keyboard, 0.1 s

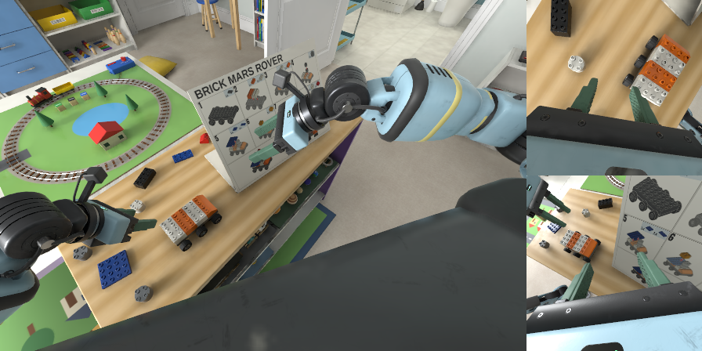R -12 356 336, -73 68 8, 12 1 99, 73. L -291 467 200, 18 89 42, 92 0 -39, 54. Base. Camera 544, 0 82 57, 100 0 0

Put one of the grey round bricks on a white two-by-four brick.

L> a22 f2 s9 i1 q3 l1
